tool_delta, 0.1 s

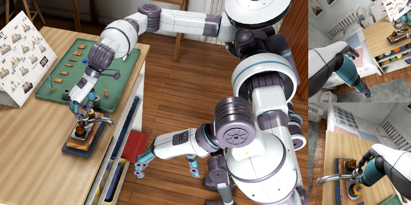R -228 950 930, 0 100 0, -74 0 -68, 10, tips 15 37 153, 29 80 154, 9 56 88. L 83 698 488, -1 100 0, 100 1 -6, 119, tips 21 14 152, 30 -130 154, 6 -130 154. Camera 1927, 4 68 73, 100 -6 0

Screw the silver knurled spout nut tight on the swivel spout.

R500499499500500500490t509506499i496495499m500500500 L500500500500500500500
